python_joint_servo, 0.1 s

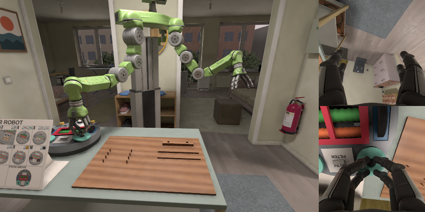R joints 68 5 47 40 143 113 15, 248 -628 112, 0 -1 -100, 49 87 0, 5, tips 18 -11 149, 18 10 147, -18 10 147, -18 -13 148. L joints 37 32 -6 98 149 138 -9, 550 456 265, 41 -14 -90, 32 95 0, 126, tips 18 74 147, 18 -74 147, -18 -74 147, -18 74 147. Torso joints 837. Base. Camera 1123 -725 506, -77 55 -31, 59 81 -1
right.servo_j([1.189, 0.084, 0.813, 0.704, 2.493, 1.965, 0.255])
right.gripper.move(0.005)
right.move_thumb(0.018, -0.011, 0.149)
right.move_index(0.018, 0.010, 0.147)
right.move_middle(-0.018, 0.010, 0.147)
right.move_ring(-0.018, -0.013, 0.148)
left.servo_j([0.644, 0.567, -0.107, 1.707, 2.606, 2.406, -0.148])
left.gripper.move(0.126)
left.move_thumb(0.018, 0.074, 0.147)
left.move_index(0.018, -0.074, 0.147)
left.move_middle(-0.018, -0.074, 0.147)
left.move_ring(-0.018, 0.074, 0.147)
torso.move(0.837)
base.move(0.000, 0.000, 0.000)

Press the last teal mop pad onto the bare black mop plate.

right.servo_j([1.190, 0.088, 0.810, 0.701, 2.494, 1.963, 0.255])
right.gripper.move(0.006)
right.move_middle(-0.018, 0.011, 0.147)
right.move_ring(-0.018, -0.010, 0.147)
left.servo_j([0.641, 0.567, -0.107, 1.707, 2.606, 2.403, -0.146])
